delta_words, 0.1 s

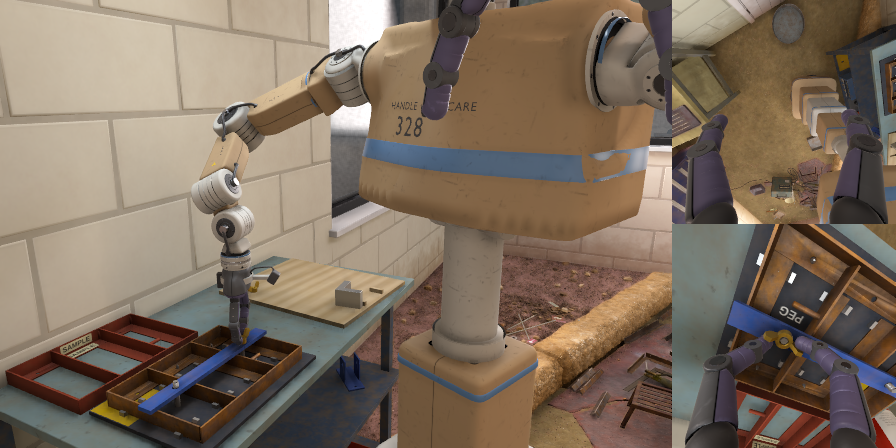R -204 479 961, 0 100 0, -5 0 -100, 25, tips 0 -21 146, 0 21 147. L 116 3 297, 0 100 0, -64 0 77, 126, tips 0 75 146, 0 -74 147. Base. Camera 1391, 0 25 97, 100 1 0

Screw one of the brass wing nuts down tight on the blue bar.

R right 0 cw 20 close 18t500509497i500488496 L right 0 B500500500
